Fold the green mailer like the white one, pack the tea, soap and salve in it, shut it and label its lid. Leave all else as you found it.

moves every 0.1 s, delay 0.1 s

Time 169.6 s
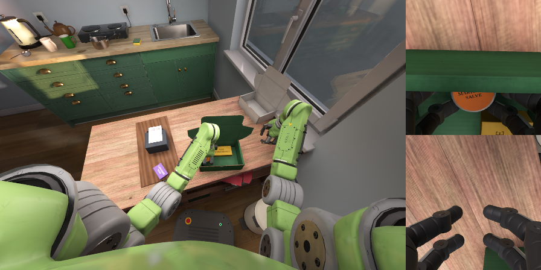C555 R586654353495598519489518402022t519481647i518519647m482519647r482481647e562616273 L506679335500600500496500600037t519527647i518473646m482477646r482524646e464628271

Lt500502500i500498500m500498500r500502500
Lt500503500i500498500m500497500r500503500
Lt500506500i500494500m500492500r500508500
Lt500504500i500495500
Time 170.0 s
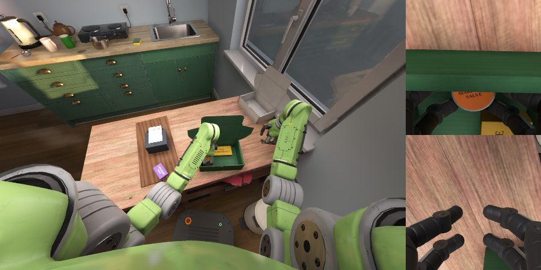C555 R586654353495598519489518402022t519481647i518519647m482519647r482481647e562616273 L506678335500600500496500600042t519529646i518471646m482474646r482526646e464628271

Li500497500
hold
L499496499
L499489499
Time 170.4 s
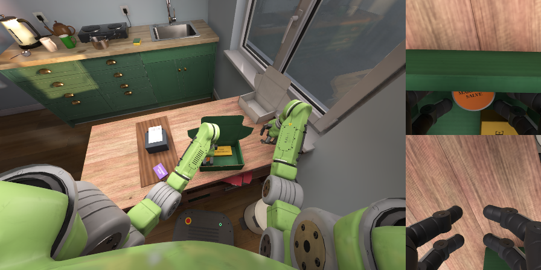C555 R586654353495598519489518402022t519481647i518519647m482519647r482481647e562616273 L506678335500600500496500600049t519532646i518467646m482467646r482532646e464627271

L500479499
L499469499
L499462499
L499460499
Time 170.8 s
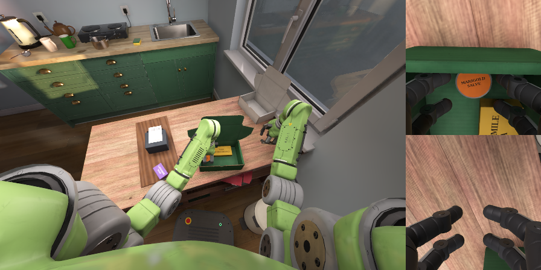C555 R586654353495598519489518402022t519481647i518519647m482519647r482481647e562616273 L505668335500600500496500600049t519532646i518467646m482467646r482532646e465622271

L500465499
Re500501501 L500474500e502480503
Re500502501 L499485499e501485502
Re500502501 L499494499e500492501
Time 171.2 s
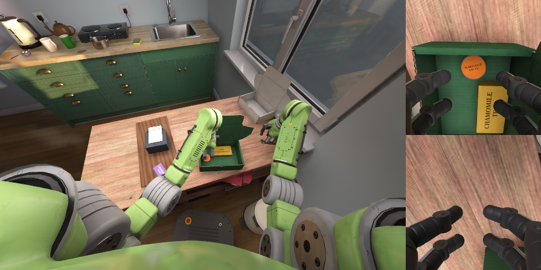C555 R586655353495598519489518402022t519481647i518519647m482519647r482481647e562617273 L506656335500600500496500600049t519532646i518467646m482467646r482532646e466616273

hold
hold
hold
R499497499 L499497499
R499492499 L499492499
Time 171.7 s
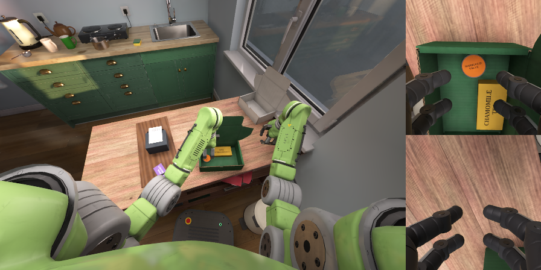C555 R586655353495598519489518402022t519481647i518519647m482519647r482481647e562617273 L506655335500600500496500600049t519532646i518467646m482467646r482532646e466615273

R499488499e500485500 L499489499e500489501
R500489499e500484500 L499490499e500490501
Re500492501 L499494499e500495501
Le500500502
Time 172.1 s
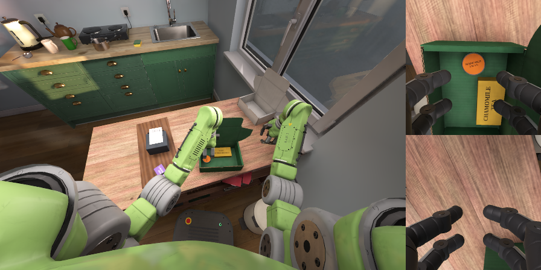C555 R586654353494598519489518402022t519481647i518519647m482519647r482481647e562616273 L506655335500600500496500600049t519532646i518467646m482467646r482532646e466615273

L500499500
hold
hold
B499498501
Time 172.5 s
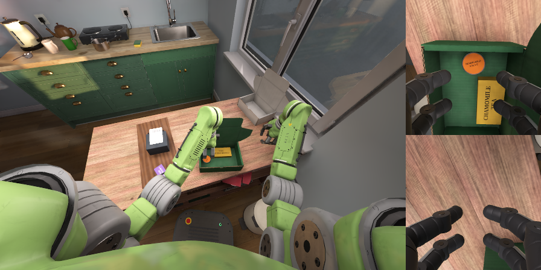C555 R586654353495598519489518402022t519481647i518519647m482519647r482481647e562616273 L506655335500600500496500600049t519532646i518467646m482467646r482532646e466615273

B494491507
B486478515
B477465524
B472457530
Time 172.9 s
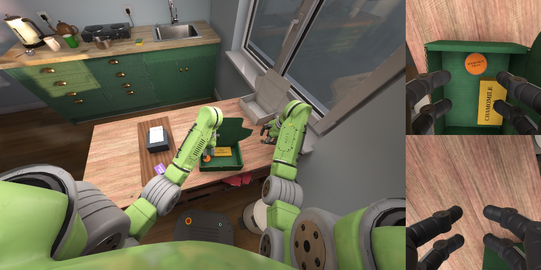C556 R587654352495598518489518402022t519481647i518519647m482519647r482481647e566616269 L507655334500600499496501600049t519532646i518467646m482467646r482532646e470615268

B469453533
R501499498 B471454531
L498501502 B475461527
B482472520
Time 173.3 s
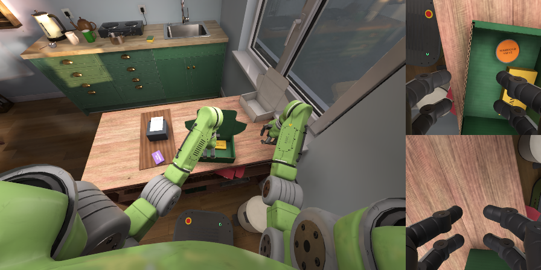C555 R585654354494598519488518402022t519481647i518519647m482519647r482481647e562616274 L505654335499600500496500600049t519532646i518467646m482467646r482532646e466615273

B490486511
hold
hold
hold
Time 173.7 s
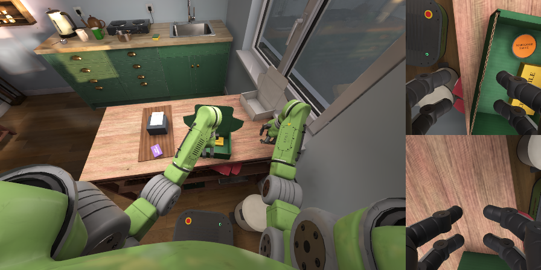C555 R585654353495598519489518402022t519481647i518519647m482519647r482481647e562616273 L505655335500600500496500600049t519532646i518467646m482467646r482532646e465615273

hold
hold
hold
hold
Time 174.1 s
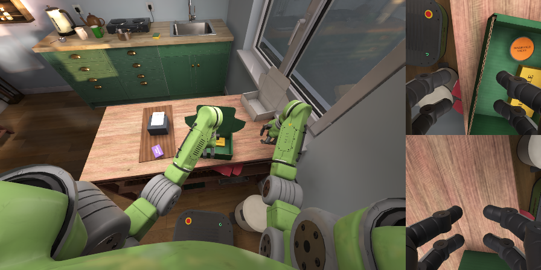C555 R586654353495598519488518402022t519481647i518519647m482519647r482481647e562616273 L506655335500600500496500600049t519532646i518467646m482467646r482532646e466615273

hold
hold
L491500501t500504500i500496500m500496500r500504500
Re500501501 L484500502500499500500t500510500i500491500m500491500r500510500e493495496
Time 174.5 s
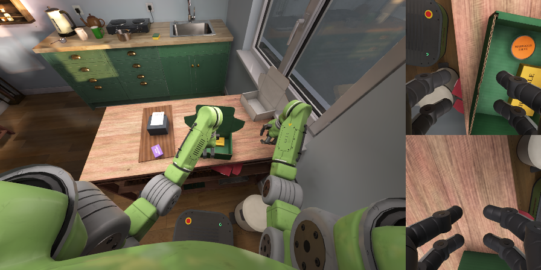C555 R586654353495598519489518402022t519481647i518519647m482519647r482481647e562616273 L505655335500600500496500600049t519533646i518467646m482467646r482533646e465615272

L472500503500496500500t500514500i500486500m500486500r500514500
L462501505500494500500t500516500i500483500m500483500r500517500
L455502507500492500500t500512500
L452502508500491500500
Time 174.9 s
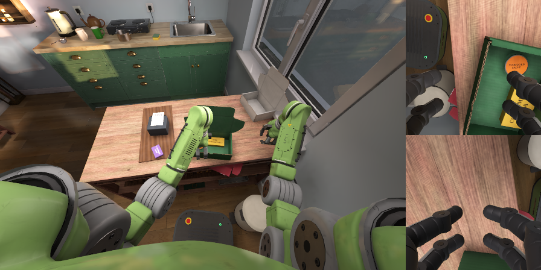C555 R586655353495598519489518402022t519481647i518519647m482519647r482481647e562617273 L492656337500600500490500600082t519549647i518451647m482451646r482549646e460615270

L451503508500490500500m500497500r500503500
L452503508500490501500
L452503508500490501500
L452503508500490501500
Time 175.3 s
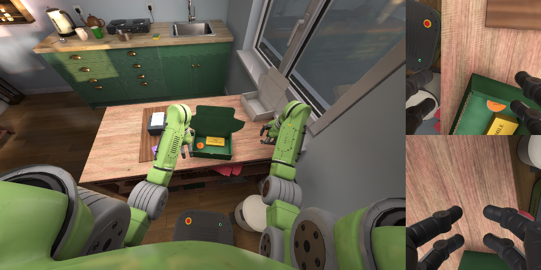C555 R586655353495598519489518402022t519481647i518519647m482519647r482481647e562617273 L470657342501600500474501596090t519554647i518447646m482447646r482553646e455616269

L452503508500490501500
L452502508501490501500
L452502508501490500500
L453502508500491500500
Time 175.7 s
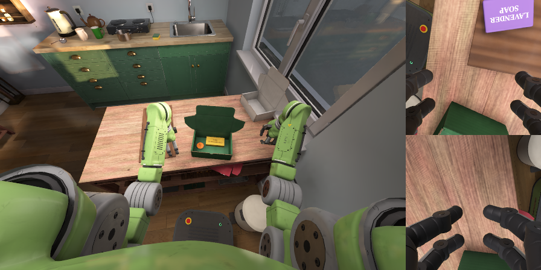C555 R586655353495598519489518402022t519481647i518519647m482519647r482481647e562617273 L449659346501600500460500592090t519554647i518447646m482447646r482553646e450616271

L455504508500492501500
L458504507500493501500
L469504504500495501500
L480502503
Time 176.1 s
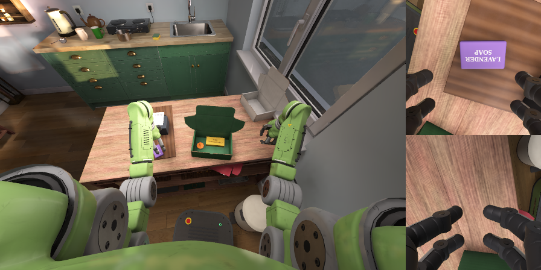C555 R586655353495598519489518402022t519481647i518519647m482519647r482481647e562617273 L432661349501600499451501587090t519554647i518447646m482447646r482553646e446616275

L490501501
hold
hold
hold
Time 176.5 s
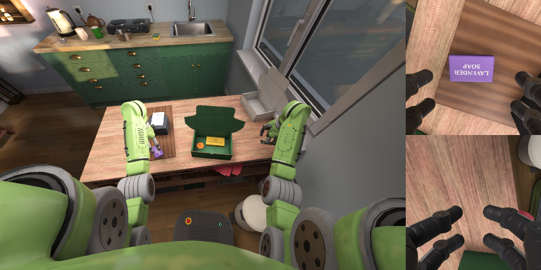C555 R586655353495598519489518402022t519481647i518519647m482519647r482481647e562617273 L429661350500600500450501587090t519554647i518447646m482447646r482553646e445616276

hold
hold
L500505499i500499500r500501500
L501512499
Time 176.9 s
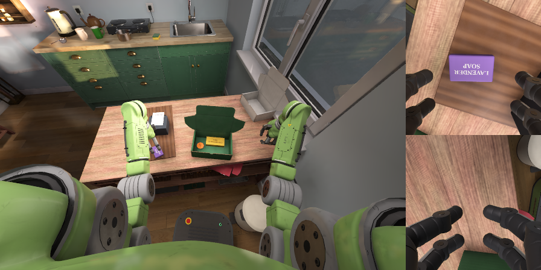C555 R586655353495598519489518402022t519481647i518519647m482519647r482481647e562617273 L429663349500600499450500587091t519554647i518447646m482447646r482554646e445617276

L501522498
L501528498501500500500
L501530498
L501528498
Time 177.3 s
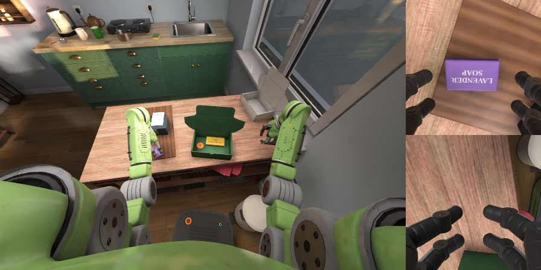C555 R586655353495598519489518402022t519481647i518519647m482519647r482481647e562617273 L430673349500600500450500587091t519554647i518447646m482447646r482554646e445622275

L501523498
L500518499
L499512500
L500507499
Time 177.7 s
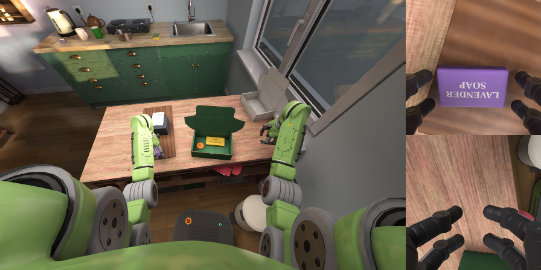C555 R586655353495598519489518402022t519481647i518519647m482519647r482481647e562617273 L430681349500600500450500587091t519554647i518447646m482447646r482554646e446626274

L500503499
hold
hold
Lt500497500i500503500m500504500r500496500
Lt500491500i500509500m500509500r500491500
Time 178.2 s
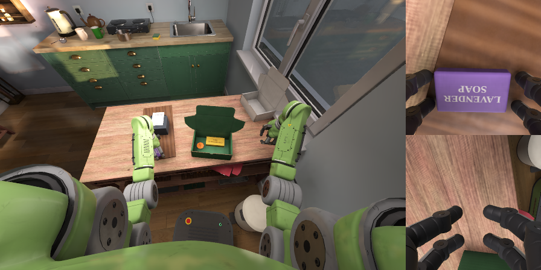C555 R586655353495598519489518402022t519481647i518519647m482519647r482481647e562617273 L430682349500600500450500587090t519553647i518447646m482447646r482553646e446626274

Lt500498500i500503500m500503500r500497500
Lt500495500i500509500m500509500r500491500
Lt500490500i500516500m500516500r500484500
Lt500485499i500522498m500522498r500479498
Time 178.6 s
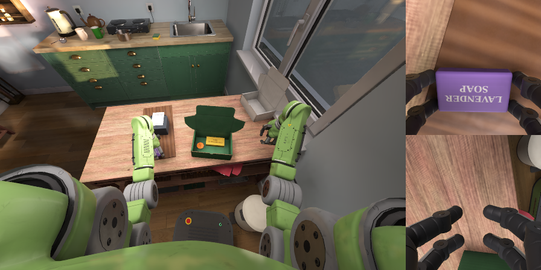C555 R586655353495598519489518402022t519481647i518519647m482519647r482481647e562617273 L430682349500600500450500587076t519546647i518454647m482454646r482546647e446626274

hold
Li500519498r500480498
L500499499
L500494499
L500488499
L500481499
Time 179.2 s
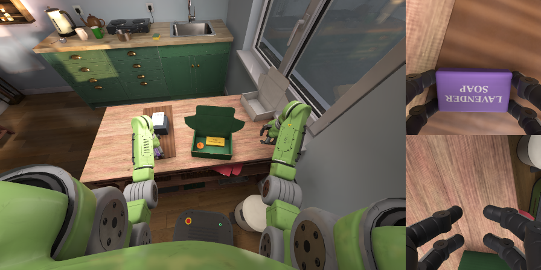C555 R586655353495598519489518402022t519481647i518519647m482519647r482481647e562617273 L430681349500600500450500587076t519546647i518454647m482454646r482546646e446625274

L500476499
L500478499
L500483499
L502485499
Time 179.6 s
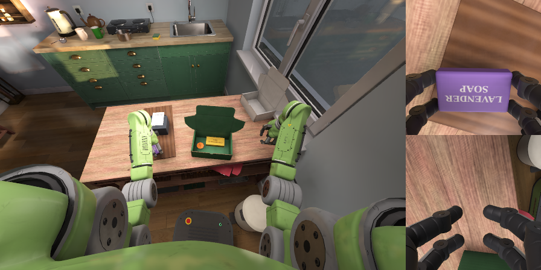C555 R586655353495598519489518402022t519481647i518519647m482519647r482481647e562617273 L430672349500600501450500587076t519546647i518454647m482454646r482546646e445622274

L506483499
L513477499500498500500
L520473499500496500500
L530477500500493500500
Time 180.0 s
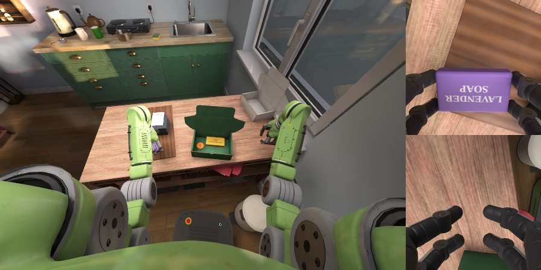C555 R586655353495598519489518402022t519481647i518519647m482519647r482481647e562617273 L434664349500600501449499586076t519546647i518454647m482454646r482546646e447618274

L538485500500490500500
L544492500500487500500
L547497500499484499500
L549500500499484499500e512502505
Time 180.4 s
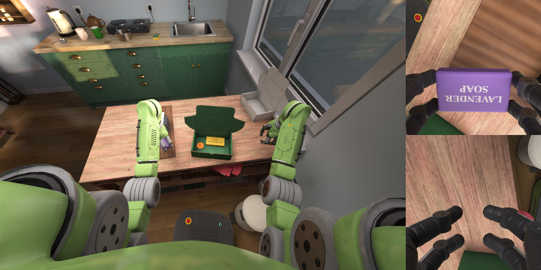C555 R586655353495598519489518402022t519481647i518519647m482519647r482481647e562617273 L453658349499600500433499574076t519546647i518454647m482454646r482546646e451618275

L548499500500484499500e513502505
L548500499500484499500e513500505
L548499499500483499500e514499506
L548499499500484499500e515499507
